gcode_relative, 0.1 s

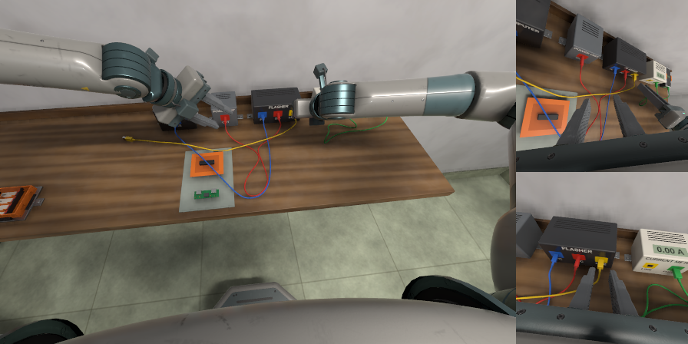R 683 -207 88, 70 5 -72, 1 -100 -5, 28. L 600 51 168, 40 -51 -77, 22 -76 61, 46. Base. Camera 128 -6 566, 57 -6 -82, -10 -100 0

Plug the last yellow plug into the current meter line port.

T1 G91 G1 X-17.3 Y-14.3 Z4.9 A6.2 B-0.4 C-0.1 S28.1
T2 G91 G1 X7.0 Y24.2 Z-2.6 A2.3 B1.7 C3.4 S45.7
